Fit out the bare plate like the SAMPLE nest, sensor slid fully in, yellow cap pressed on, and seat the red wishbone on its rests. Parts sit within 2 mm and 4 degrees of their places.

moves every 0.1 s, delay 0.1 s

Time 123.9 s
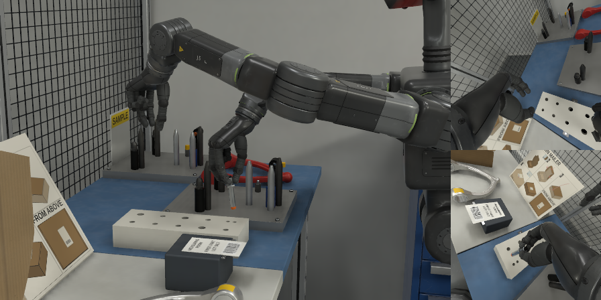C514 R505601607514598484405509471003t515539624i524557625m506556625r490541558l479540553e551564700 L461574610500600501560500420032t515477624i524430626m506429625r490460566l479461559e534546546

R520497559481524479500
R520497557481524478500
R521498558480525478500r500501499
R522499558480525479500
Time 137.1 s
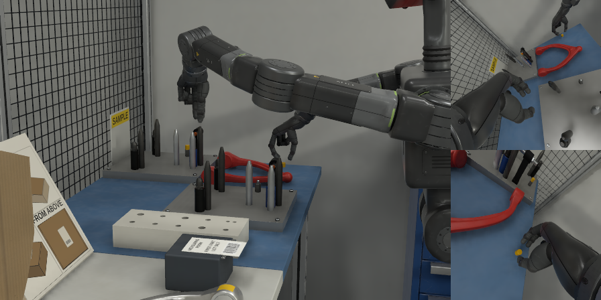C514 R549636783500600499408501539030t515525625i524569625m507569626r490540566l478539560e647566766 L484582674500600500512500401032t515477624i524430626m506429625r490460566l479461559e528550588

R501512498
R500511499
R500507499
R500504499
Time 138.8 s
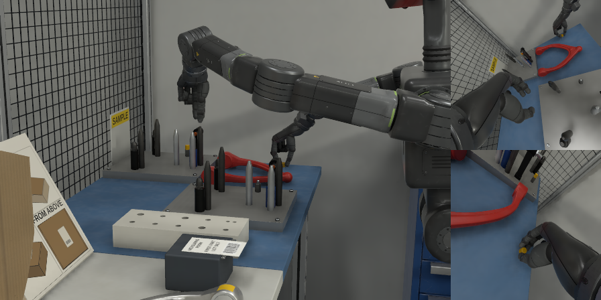C514 R549641783501600499408501539009t515533625i524556626m507558626r490540566l478539560e645568766 L484582674500600500512500401032t515477624i524430626m506429625r490460566l479461559e528550588

R501499499t501517496i498496498m499491497r500501498l501501498
Rt502521494i498494497m499490496r500500497l501500497
R500491495t501518494i498492497l501500497
R498478489501499500500r500500497l501500497
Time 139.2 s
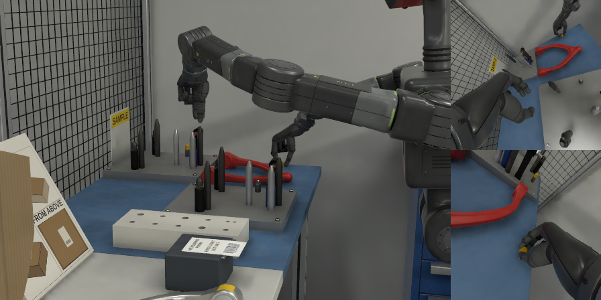C514 R549640783501600499408501539005t516537625i524557626m506556626r490540563l479539557e646568766 L484582674500600500512500401032t515477624i524430626m506429625r490460566l479461559e528550588

R493469474501497501500i498491496m500490496r500500497
R487472453500495500500t500517494l500500498
R483479436500493500500r500500497l500500498
R480484428500492500500t500520492i498490496m499489494l500500498
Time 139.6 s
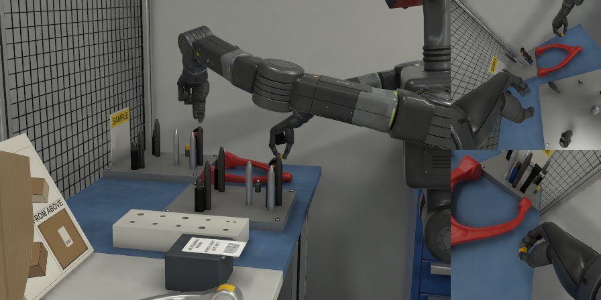C514 R545631767500600500406500534005t516536625i523556625m507556626r490540560l479539555e645568766 L484581674500600500512500401032t515477624i524430626m506429625r490460566l479461559e528550588

R480485428500492500500t500522491i498489496m499488494r500501497l500501498e474517503
R480486427499492500500t500523491l500501498
R480486428500492500500t500522491m499488494
R481487429500492500500r500501499l500501499
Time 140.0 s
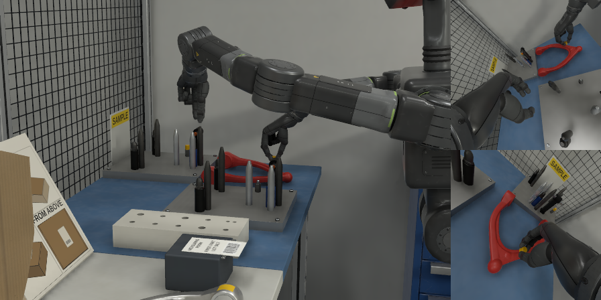C514 R537626740500600500403500524004t516537624i524556625m507556626r490541557l479540552e632575767 L484582674500600500512500401032t515477624i524430626m506429625r490460566l479461559e528550588

R481486428500492500500
R480485427500492500500
R480486428500492500500i497488495r499501499l500501499
R480487428500492500500
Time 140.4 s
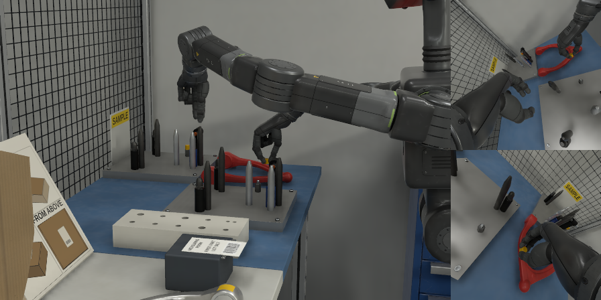C514 R529621712500600500401500513004t516537624i524556625m506556626r490542557l478541551e610585763 L484582674500600500512500401032t515477624i524430626m506429625r490460566l479461559e528550588

R483495436500493500500
R487508448500495500500
R493514468500497500500
R497510484
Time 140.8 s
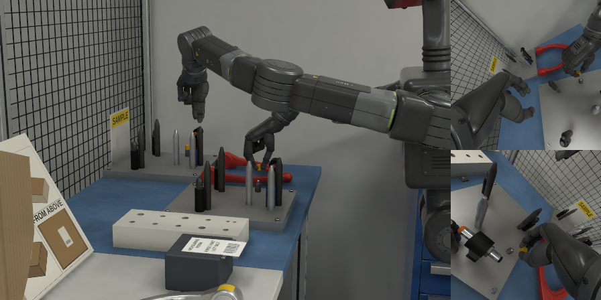C514 R524622692501600500400501506004t516537624i523556625m506556626r490542556l478542551e593591754 L483582674500600500512500401032t515477624i524430626m506429625r490460566l479461559e528550588

Rt499522491r500501500
hold
hold
hold
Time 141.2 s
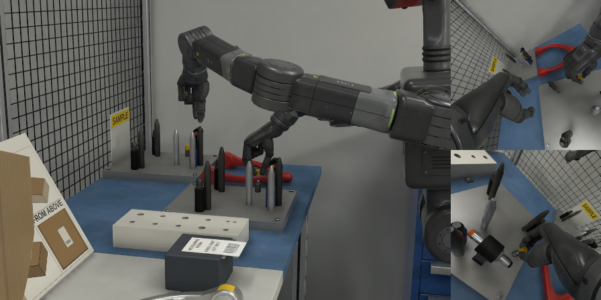C514 R523623691500600500400500506004t516537624i523556625m506556626r490543556l478542551e592592753 L484582674500600500512500401032t515477624i524430626m506429625r490460566l479461559e528550588

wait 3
Rt498521491
R501499499
R502503499503500502500
R503506498506500504500
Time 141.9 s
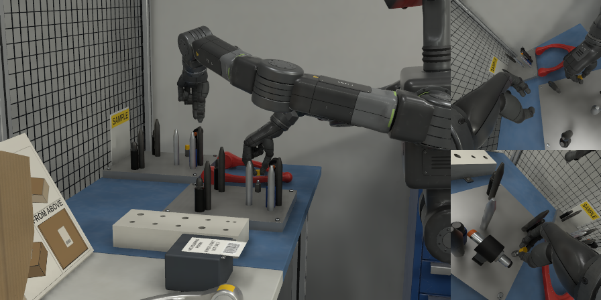C514 R523623691500600500400500506004t514537624i523556625m506556626r490543556l478542551e592592753 L484582674500600500512500401032t515477624i524430626m506429625r490460566l479461559e528550588

R503507498506500503500
R502505498t500522491i498490496
R501503499
R501503499
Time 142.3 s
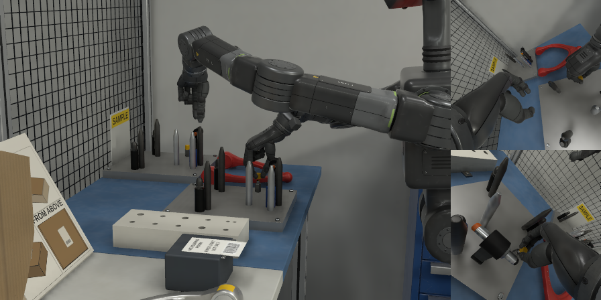C514 R524626691497600506400497506004t514537624i523556625m506556626r490543556l478542551e592593752 L484582674500600500512500401032t515477624i524430626m506429625r490460566l479461559e528550588

R501503499
R501504499
hold
R500503499
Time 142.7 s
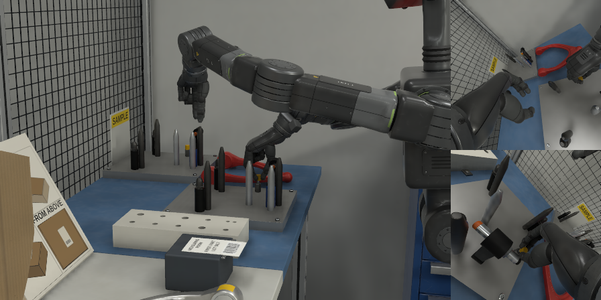C514 R524627691496600506400496505004t514536624i523555625m506556626r490543556l478542551e593594752 L484581674500600500512500401032t515477624i524430626m506429625r490460566l479461559e528550589

hold
hold
hold
R501494499
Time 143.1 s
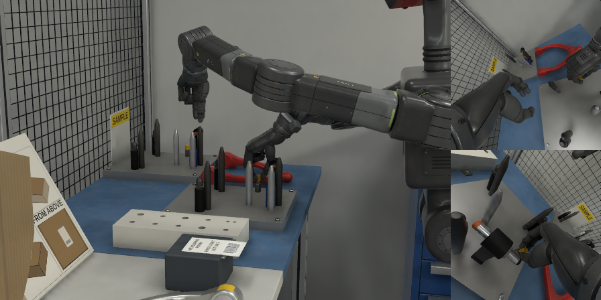C514 R524627691496600506400496506004t514536624i523555625m506556626r490543556l478542551e593594752 L484582674500600500512500401032t515477624i524430626m506429625r490460566l479461559e528550589

R501487499
R501487499
hold
hold
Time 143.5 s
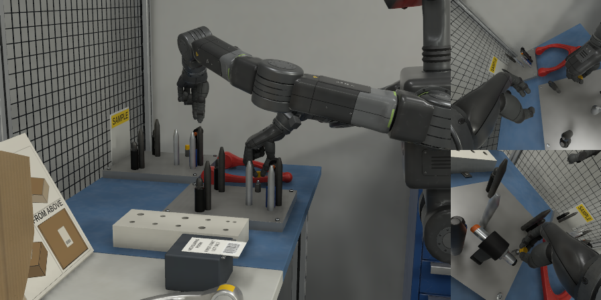C514 R524624691497600506400497505004t514536624i523555625m506556626r490543556l478542551e592592753 L483582674500600500512500401032t515477624i524430626m506429625r490460566l479461559e528550588

hold
hold
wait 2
Rt502522491
hold
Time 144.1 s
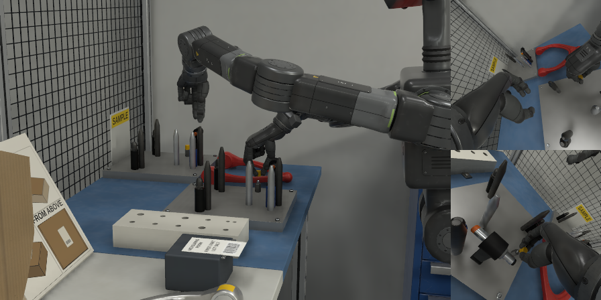C514 R524624691497600506400497505004t514536624i523555625m506556626r490543556l478542551e592592753 L484582674500600500512500401032t515477624i524430626m506429625r490460566l479461559e528550588

hold
R501502497502500503500
R500505496503500505500
R501506496503500504500
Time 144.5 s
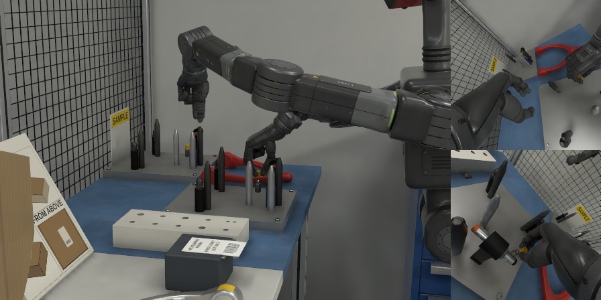C514 R524625691494599508400493505004t514537624i523556625m506556626r490543556l478542551e592593752 L484582674500600500512500401032t515477624i524430626m506429625r490460566l479461559e528550588

R501504498
R501502499
R500502499
R500503499
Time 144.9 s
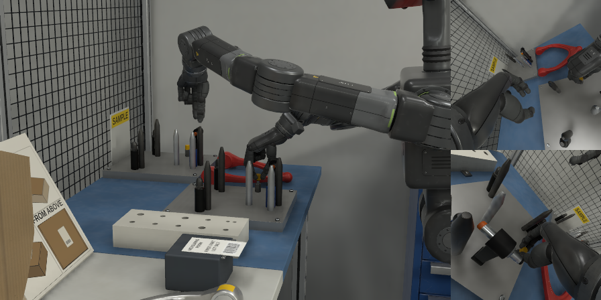C514 R524627691493599509400492505004t514537624i523556625m506556626r490543556l478542551e592594752 L484582674500600500512500401032t515477624i524430626m506429625r490460566l479461559e528550588

R500504499
R501503499
hold
hold
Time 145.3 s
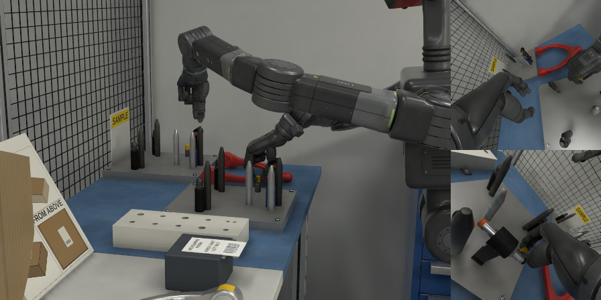C514 R524628691492599509400492505004t514537624i523556625m506556626r490543556l478542551e592594752 L484582674500600500512500401032t515477624i524430626m506429625r490460566l479461559e528550589

hold
R501502499
R501506499
R501509499
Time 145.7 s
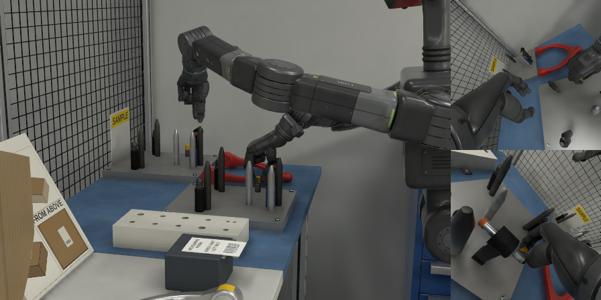C514 R524629691492599509400492505004t514537624i523556625m506556626r490543556l478542551e593595752 L484582674500600500512500401032t515477624i524430626m506429625r490460566l479461559e528550588

R501508499
R500508499
hold
R501503499
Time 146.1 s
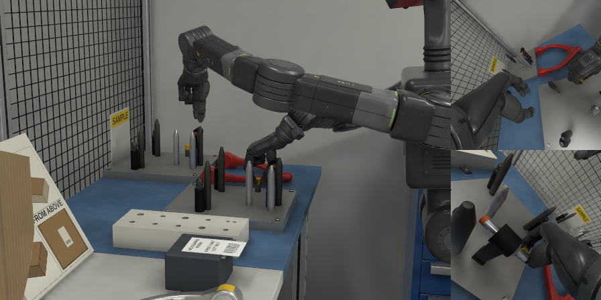C514 R524630691491599509401491505004t514536624i523555625m506555625r490543556l478542551e593595752 L484581674500600500512500401032t515477624i524430626m506429625r490460566l479461559e528550589

R501500499
R501497499
R501495498
R501495498
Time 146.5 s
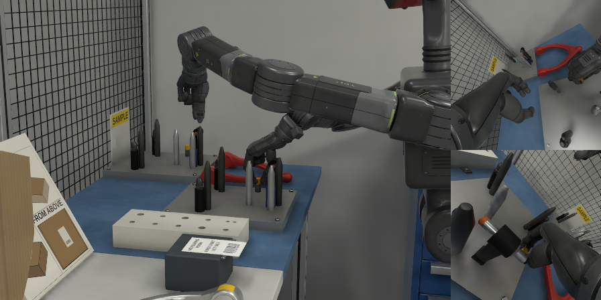C514 R524629691493599509400492505005t514536624i523555625m506556626r490543556l478542551e593595752 L484582675500600500512500401032t515477624i524430626m506429625r490460566l479461559e528550589

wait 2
Rt500511497i499495499m500493497
Rt500499500i500499500m500499500
Ri500501500m500501500
Rt500499499i500501499m500501499
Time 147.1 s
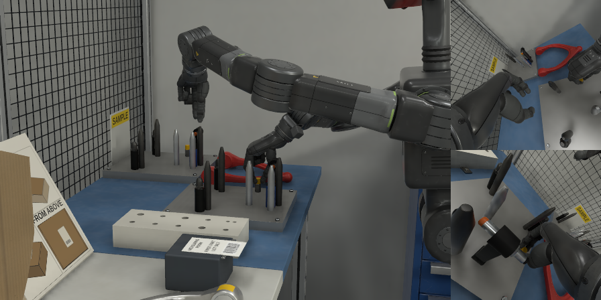C514 R524629691493599509400492505007t515534625i523556626m506557627r490543556l478542551e592595752 L484582675500600500512500401032t515477624i524430626m506429625r490460566l479461559e528550588

Rt500499499i500502499m500502499
Rt500498500i500503500m500502499
Rt500492500i500509500m500510499r500499502l500499503
Rt500490500i500510500m500513498r500498506
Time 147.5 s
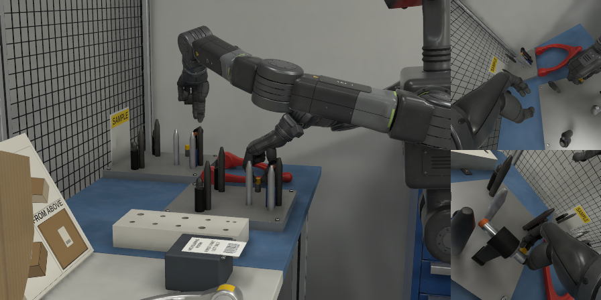C514 R524628690492599509400492505013t514532624i523559625m506560626r490543556l478542551e592594752 L484582674500600500512500401032t515477624i524430626m506429625r490460566l479461559e528550588

Rt501493500i500508500m500510499r500499505l501498506
Rm500503500l501499503
Rr500500502l500500503
Ri500501500r500500502l500500502
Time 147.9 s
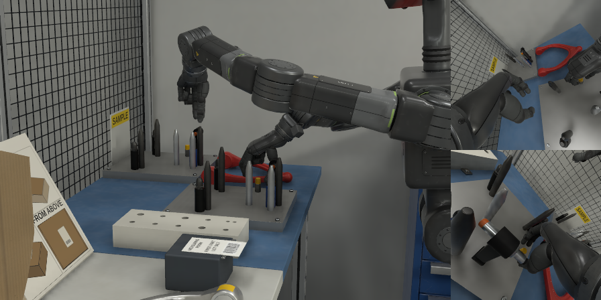C514 R524628690492599509400492505031t515524624i523568625m506570625r490541562l478540556e592594752 L484582674500600500512500401032t515477624i524430626m506429625r490460566l479461559e528550588

R501490500500501500500m500499500r500500502
R501473502500504500500r500500502
R500460508499511500500r500500502l501500501
R499457515497520499500
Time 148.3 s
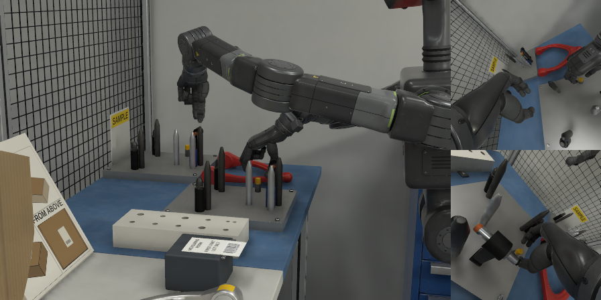C514 R524620692493599509401492511031t515524624i523569625m506570625r490541564l478540558e590591752 L484582674500600500512500401032t515477624i524430626m506429625r490460566l479461559e528550588

R498462521496527498500r500499501e486478498
R498465523495531498500r500499501l500499501e486468500
R498469523496531498500e488461501
R499470523496531498500e491460502
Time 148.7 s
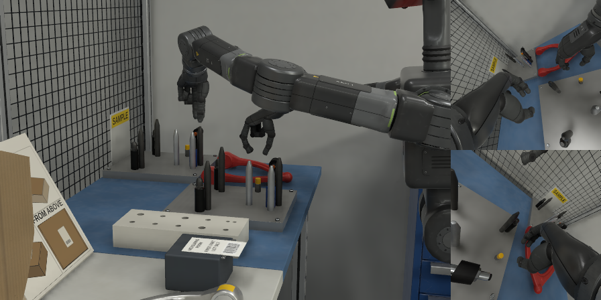C514 R523607701498600504412496548031t515524624i523569625m506570625r490540566l478539559e585580752 L484582674500600500512500401032t515477624i524430626m506429625r490460566l479461559e528550588

R499472520496528499500e493464500
R499476517497523499500e495470499
R500483511498516499500e497480499
R500491505e499490500
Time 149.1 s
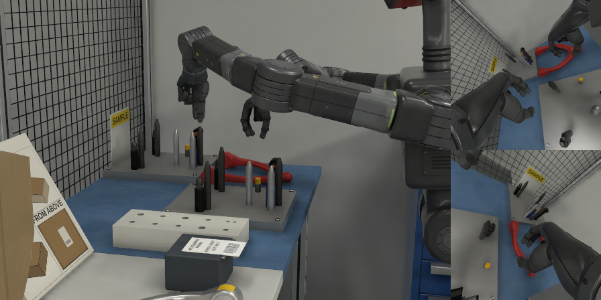C514 R522598708500600500432500573031t515524624i523569625m506570625r490540566l478539559e584568752 L484581674500600500512500401032t515477624i524430626m506429625r490460566l479461559e528550588

hold
hold
hold
B500500499
B502500490
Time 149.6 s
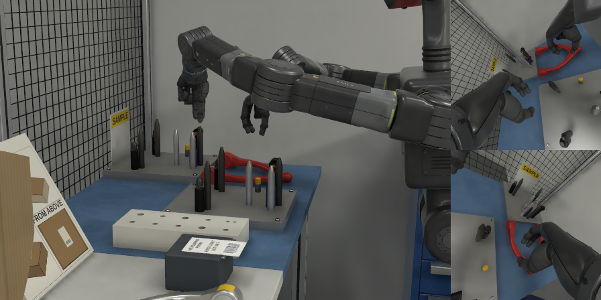C514 R522598708500600500433501574031t515524624i523569625m506570625r490540566l478539559e584568752 L484582675500600500512500401032t515477624i524430626m506429625r490460566l479461559e528550589

B504500473
B507501455
B509501442
B511501436
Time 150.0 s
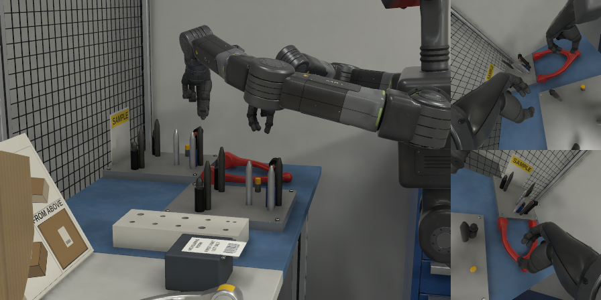C514 R529598720500600500442501581031t515524624i523569625m506570625r490540566l478539559e595568756 L487582691500600500501500400032t515477624i524430626m506429625r490460566l479461559e521550600

B510500436
B509500444
B506500458
B504500477
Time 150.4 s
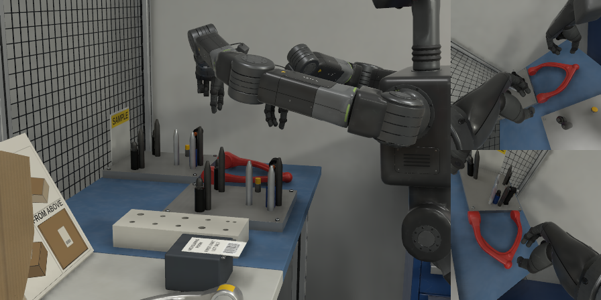C514 R541598735500600499456501590031t515524624i523569625m506570625r490540566l478539559e612568761 L495582714500600500485500401032t515477624i524430626m506429625r490460566l479461559e515550618

hold
hold
hold
hold
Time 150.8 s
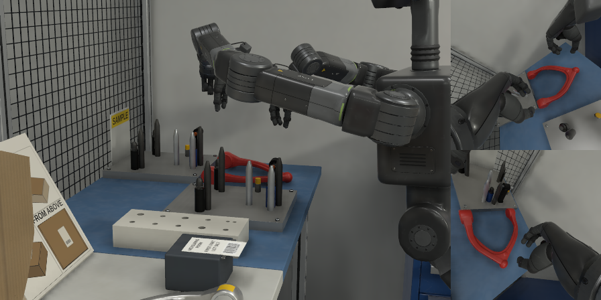C514 R542598736500600500457501590031t515524624i523569625m506570625r490540566l478539559e614568761 L496581715500600500483500401032t515477624i524430626m506429625r490460566l479461559e514550620

hold
hold
hold
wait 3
R493507512500509501500t500497500i500504500m500504500e498493499 L502519504500501501500t500503500i500497500m500497500
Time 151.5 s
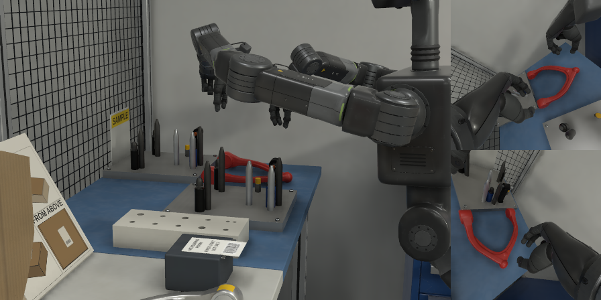C514 R542598736500600499457501590031t515524624i523569625m506570625r490540566l478539559e614568761 L496582715500600500483500401032t515477624i524430626m506429625r490460566l479461559e514550620

R485517527500518501500t500493500i500508500m500508500e495486498 L504540511500502502500t500507500i500493500m500493500
R478525541500527501500t500493500e490482496 L506561517500503502500m500494500
R475528546500530501500e483485493 L505565520501503502500
R474528549500532502500e477494490 L505567520501503502500
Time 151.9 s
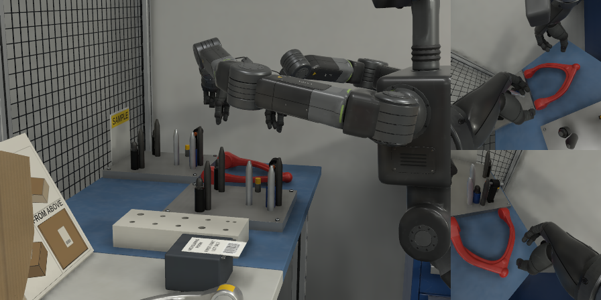C514 R536605747499600499480501598044t515518624i523576625m506577625r490540566l478539559e610562759 L497598720498600500481500402044t515482624i524423626m507423625r490460566l479461559e515560624

R474529549500532502500 L506566518501503502500
R476530546500531502500 L505556511
R478533541501528502500 L503544504
R485533527501519502500 L501525500501500501500
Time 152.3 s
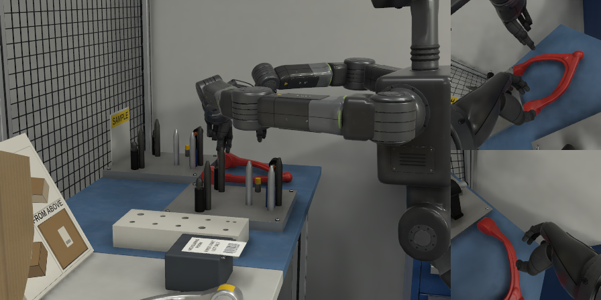C514 R526617766497600499522502597046t515517624i524577625m506578625r490540566l478539559e598566754 L499622727496600501478500403046t515483624i524423626m507423625r490460566l479461559e518573630

R493531512501509501500
R499520502
R501508499
hold
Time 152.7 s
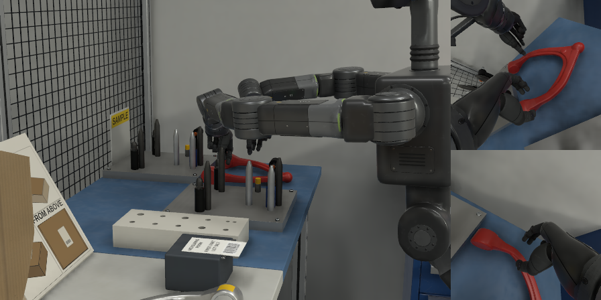C514 R523628772496600500534501594046t515517624i524577625m506578625r490540566l478539559e595570751 L499627727496600501478500403046t515483624i524423626m507423625r490460566l479461559e518574630

hold
hold
R500507499 L501507499
R500514500 L501515499
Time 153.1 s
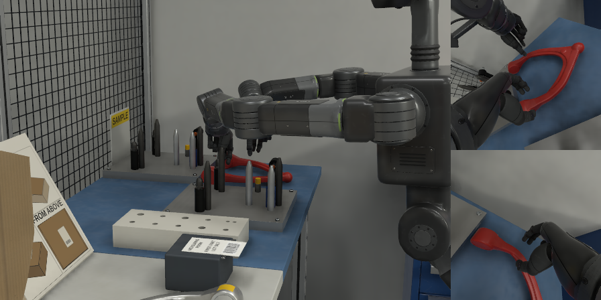C514 R523628772496600500534501594046t515517624i524577625m506578625r490540566l478539559e595571751 L499627727496600501478500403046t515483624i524423626m507423625r490460566l479461559e518574630

R501520500 L501521498
R501519499 L501519498
R501516498 L501515498
R500510498 L501510499
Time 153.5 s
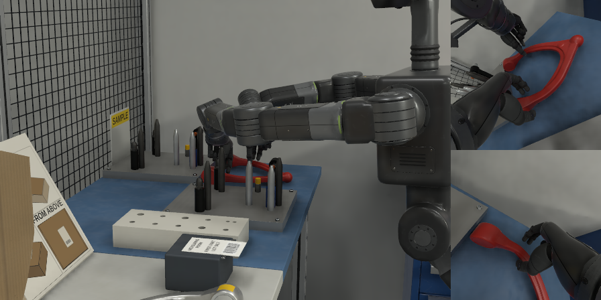C514 R523636772496600500534501594046t515517624i523577625m506578625r490540566l478539560e595574751 L499635727496600501478500403046t515483624i524423626m507423625r490460566l479461559e519579630

R500504499 L500505499
hold
R501499499
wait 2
Rt500505500i500496500m500495500 Lt500494500i500505500m500505500
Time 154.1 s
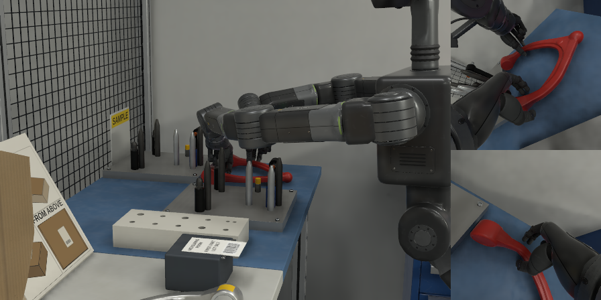C514 R523638772496600500534501594046t515517624i524577625m506578625r490540566l478539559e594575751 L499637727496600501478500403046t515483624i524423626m507423625r490460566l479461559e519580631

hold
Rt500505500i500496500m500495500 Li500506500m500505500
Rt500504500i500496500m500495500 Lt500496500i500506500m500505500
Rt500503500i500496500m500495500 Lt500496500i500506500m500505500
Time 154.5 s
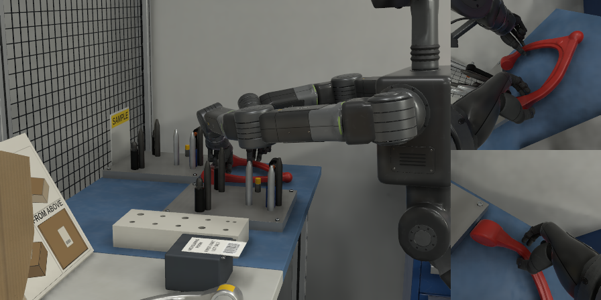C514 R523638772496600500534501594035t515522624i523572625m506572625r490540566l478539559e594575751 L499637727496600501478500403033t515477624i524429626m507428625r490460566l479461559e519580631

Rt500503500i500496500m500495500 Li500506500m499500500
Rt500503500i500496500m500495500 Lt500496500i500506500m500499500
Rt500504500i500496500m500495500 Lt500496500i500506500
Rt500499500i500496500m500495500 Lt500496500i500506500
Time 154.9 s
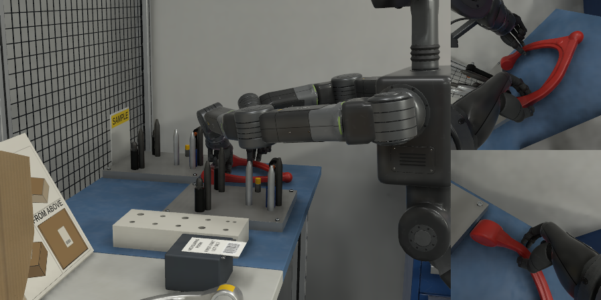C514 R523638772496600500534501594027t515524624i523567625m506565625r490540566l478539559e594575751 L499637727496600501477500403026t515473624i524436626m506428626r490460566l479461559e519580631

Ri500496500m500495500 Lt500496500i500501500
Ri500496500m500495500 Lt500500499i500503499m500501500
Ri500496500m500495500 Lt501487496i499509497m499507498r500500498l500500499
Ri500496500m500495500 Lt502475491i498515495m499513496r500500497l500500497
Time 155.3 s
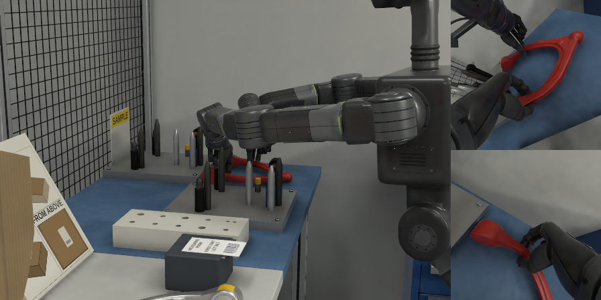C514 R523638772496600500534501594023t515523624i523562625m506559625r490540566l478539559e594575751 L499637727496600501478500403023t515471624i524437626m506429625r490460566l479461559e519580631

Ri500496500m500495500 Lt504467486i496520492m499517493
Ri501500500m500495500 L501498498r500500497
Rt500509499i500497499m500497498 Lt504467486r500500497l501499498
Rt501522495i498491497m499492495r500500497l501501498 Li498520492m499510497l501499498
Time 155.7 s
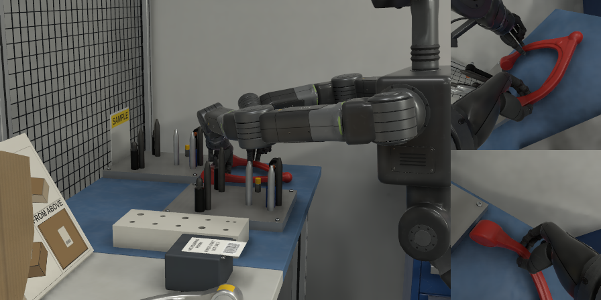C514 R523638772496600500534501594020t516523624i524561625m506556626r490540566l478539559e594575751 L499637727496600501477500403018t514469624i522438626m506435623r490460562l479461556e519580631

Rt503534488i497485494m499486491 Lr500500497l501499498
R501493498t502530489i497485494r500500497l501500497 L500492499l500500498e500493502
R501482498t500528488r500500497l501500498 L500482498r500499497l500500498
R500468499t500528488i498485494m499485492l500500498 L500469498500500500500
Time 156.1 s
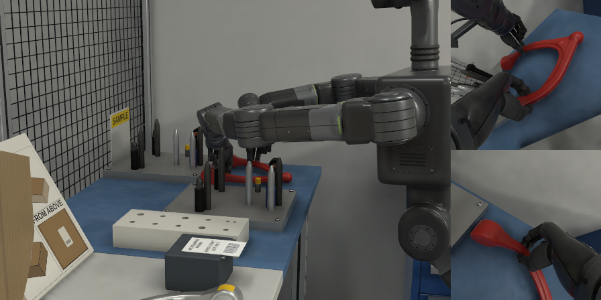C514 R523636772496600500534501594012t519530623i523559625m506555625r490540562l479539557e595574751 L499635727496600501478500403018t513469624i524439626m507435624r490459559l479460553e519578630

R501457499500500500500r500500497l500500498 L501458498t506467485m499510496r500499498l500499498
R501449499500500499500r500500497l500500498 L502451498500500499500
R501444499500500498500 L501445498500500498500
R499443494m496485491r500501497l500501498 L500445493r500499499l500499499e499472499
